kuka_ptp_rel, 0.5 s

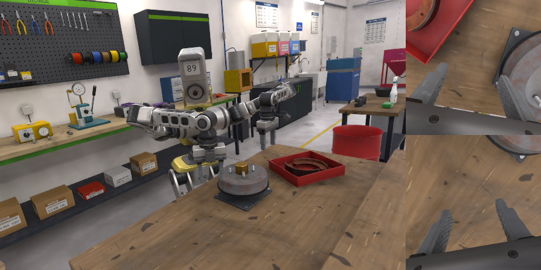R joints 122 30 -119 79 -61 86 62, 510 -185 172, 0 0 -100, 37 93 0, 60. L joints 124 46 -107 112 115 -89 82, 383 175 177, 0 -1 -100, 33 -95 1, 70. Torso joints 306. Base. Camera 1226 -518 567, -88 39 -28, 43 90 -10

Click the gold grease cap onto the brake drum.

L: PTP_REL {A1 -0.11, A2 3.17, A3 -0.39, A4 1.75, A5 -1.09, A6 -0.46, A7 -1.16}
